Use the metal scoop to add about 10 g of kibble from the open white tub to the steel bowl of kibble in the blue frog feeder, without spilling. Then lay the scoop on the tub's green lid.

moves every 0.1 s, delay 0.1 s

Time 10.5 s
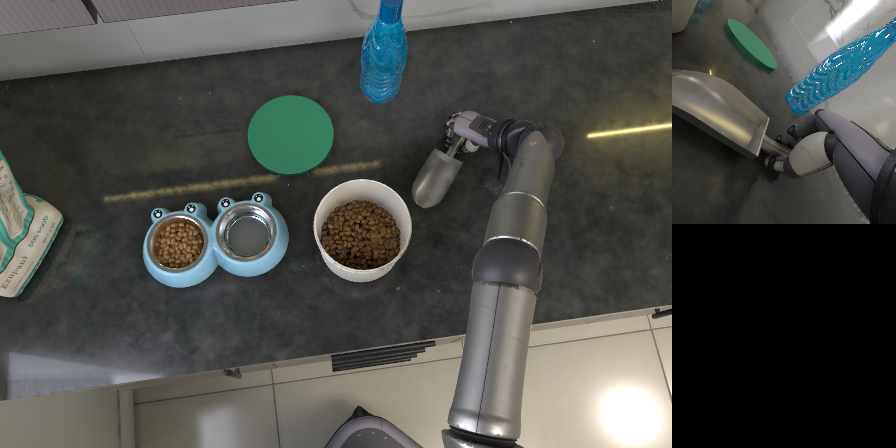C573 R559763365481598510427479565005t512525604i518542605m503543604r490550602e560693287

Rt501506498i499500500m501494495r501489495
Rt499475501i499501500m501489492r501488494
Rt501474502m501489492r501489494
Rt501477500m500490491r502490493
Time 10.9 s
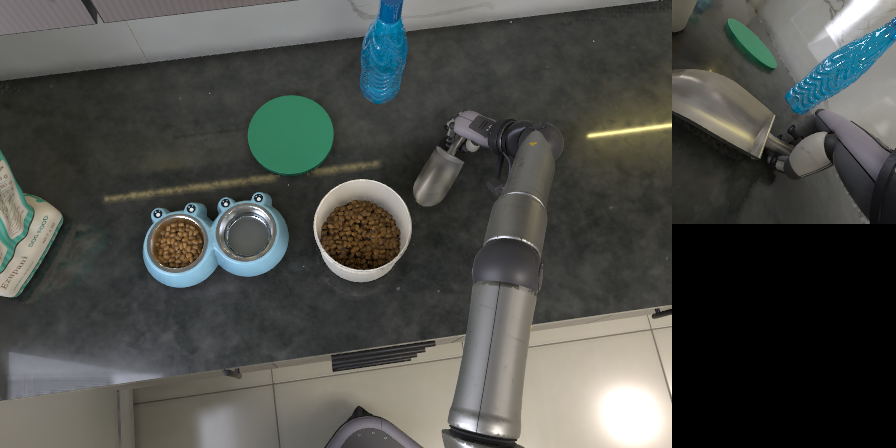C573 R559763365481598510427479565008t512516604i517541605m504533597r490538596e560693287

Rt500485500m500491491r502490492
Rm499491490r502491492
Rt500495501m499492490r502492491
Rm499493490r501492491
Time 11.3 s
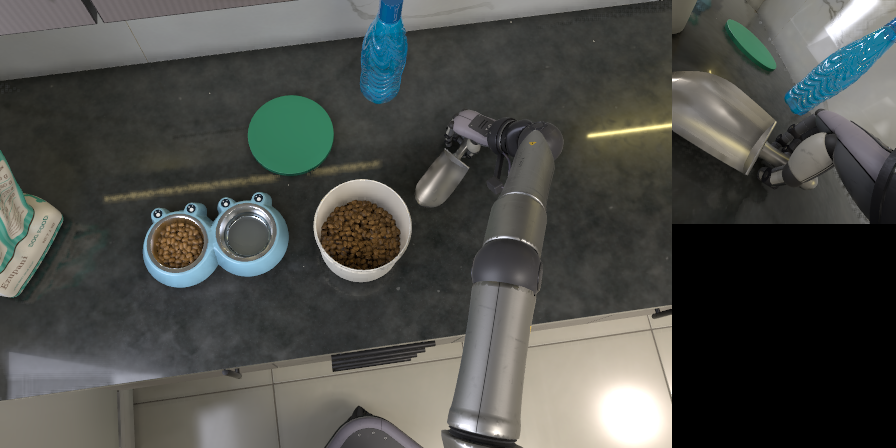C573 R559763365481598510427479565013t512507604i517541605m504523587r493527587e559693287

Rm501493489r501493490
Rm502495491r500494491
Rm502498495r500497493
Rt499495500r500499494
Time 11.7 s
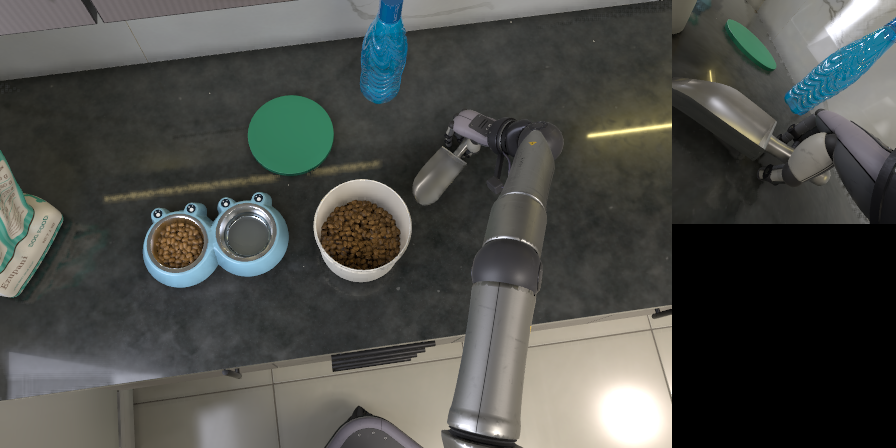C573 R559763365481598510427479565009t512508605i517541605m505517577r493519575e559693287

Rt499494500m501500499r500500495
Rt500493499m501500498r500500496
Rt500496500m502498494r500500495
Ri501503501m499503500r500501497
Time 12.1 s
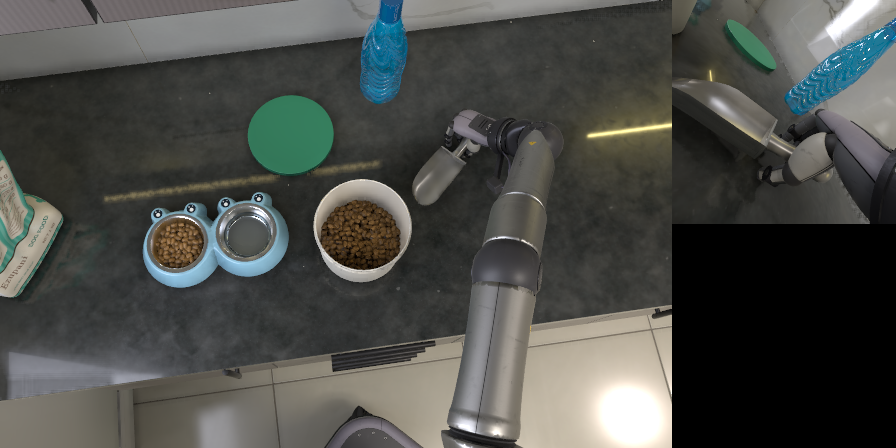C573 R559763366481598510427479565010t512507605i517541605m506517575r493520570e559693287

Ri501501500m498504500r500500495
Ri501500500m497506503r499500495
Ri500498499m499504500r499500494
Ri500498499m500502498r499500495
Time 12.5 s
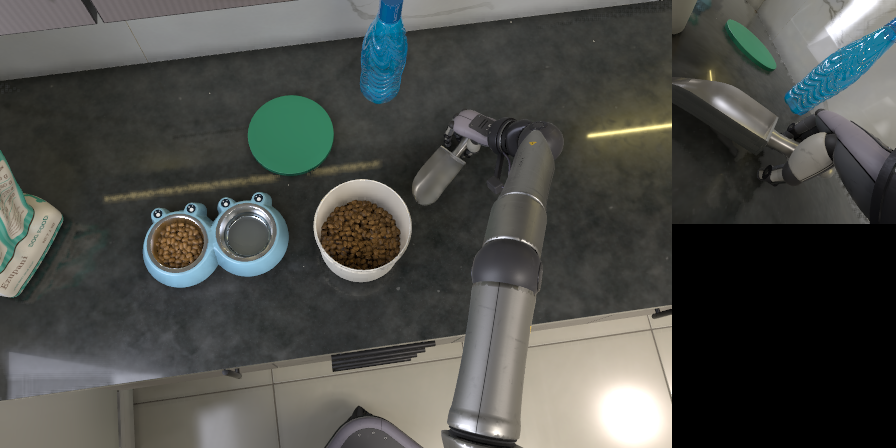C573 R559763365481598510427479565012t512507605i518542605m504522575r493520565e559693287

Rm501501496r500501495
Ri500498499m500500496r501501496
Ri500498499m500500496r501502497
Ri499498499m500501496r501503498
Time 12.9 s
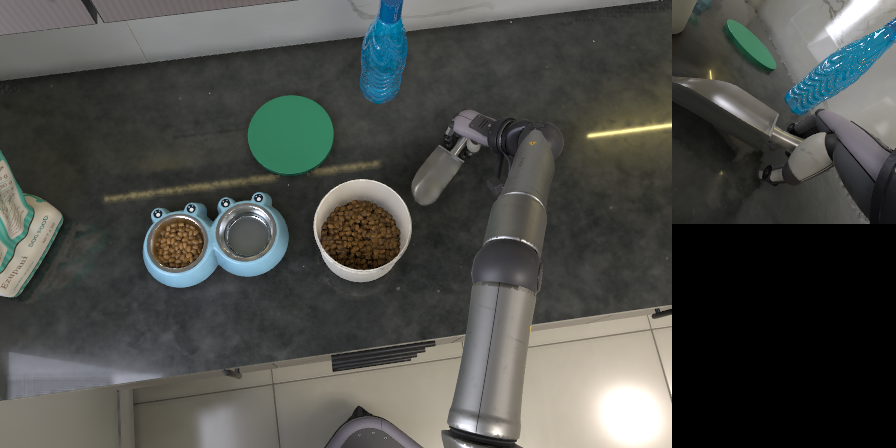C573 R559763365481598510427479565011t512507605i518539603m504523570r493522559e559693287

Ri499499499m500501496r501504499
Ri500499499m500501497r500504500
Ri500499499m500501497r499503499
Ri500498498m500502496r499502498
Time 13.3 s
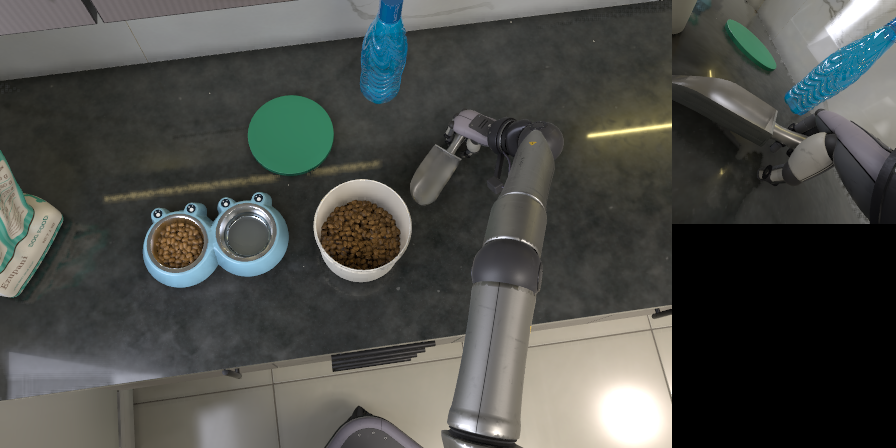C573 R559763365481598510427479565011t512508605i517537602m505525566r493526558e559693287

hold
Rt514495499i500500499m500502496
Rt515495499i500498498m500502497
Ri500497497m500502496r499500500
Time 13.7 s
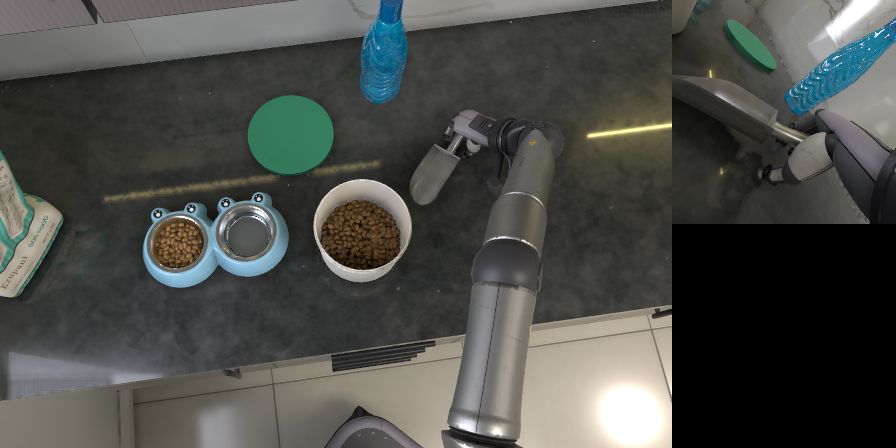C573 R559763366482598510427480565013t519506605i517536600m505526562r493527557e560693287

Rt510497499i499496497m500502497
Rt506499500i499497497m500502497r500501501
Ri499497497m500503498r500501500
Rt503500500i500498497m500503498
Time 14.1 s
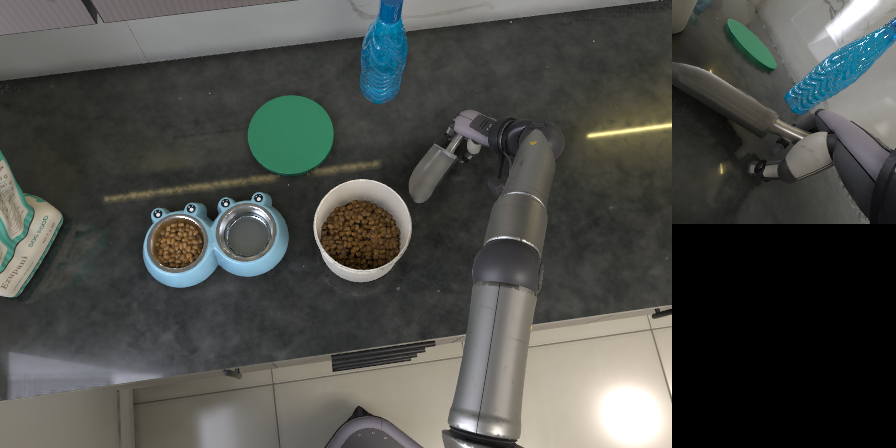C573 R560763365482598510427480565012t525505605i516531596m505529558r492528558e560693287

Rt501500500i500498497m500503499
Rt500500499i500498497m500503498
Rt499500500i500498497m500503498r501500500
Rt498500500i500498496m500503497
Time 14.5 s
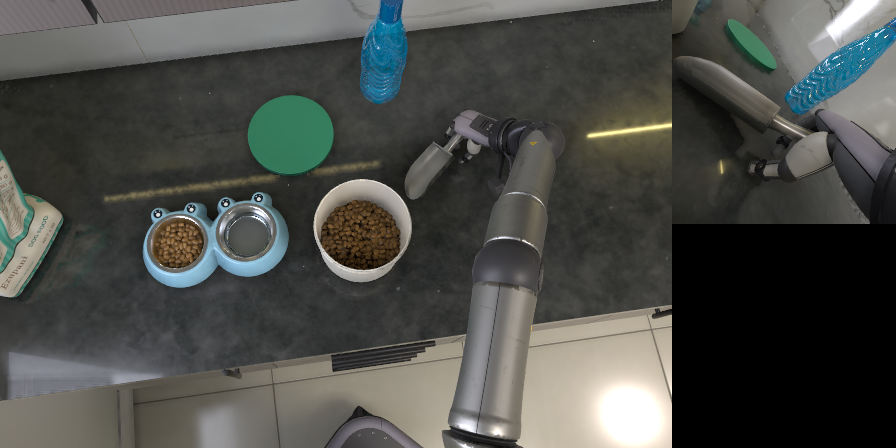C573 R560763365482598510427480565012t525505604i516529593m505531557r492528558e560693287

Rt496500501i499498497
Rt495501500i499498496m500502496
Rt493501500i498498496
Rt491502500i500499497
